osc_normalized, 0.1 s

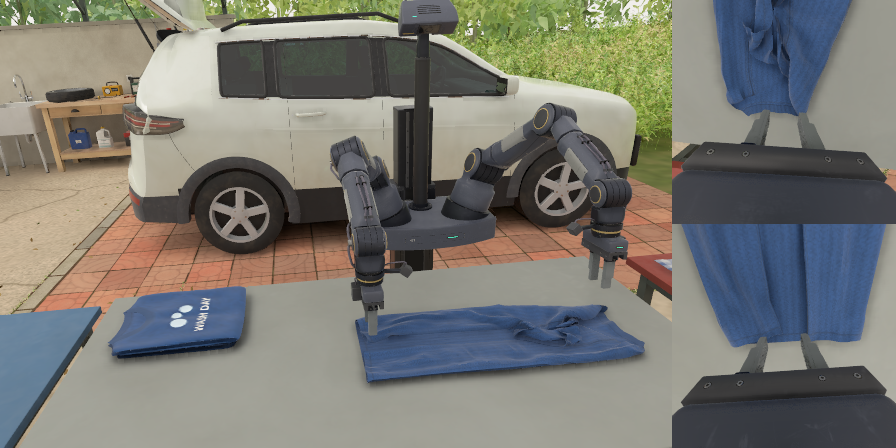R 635 -295 69, 0 0 -100, 100 1 0, 47. L 630 289 132, 7 0 -100, -100 -1 -7, 40. Base. Camera 1630 -439 747, -92 7 -38, 9 99 -5

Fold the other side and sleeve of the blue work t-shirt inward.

[0.000, 0.000, 0.000, 0.000, 0.000, 0.000, 0.14, 0.058, -0.081, -0.033, 0.001, -0.038, 0.000, 0.27, 0.000, 0.000, 0.000]
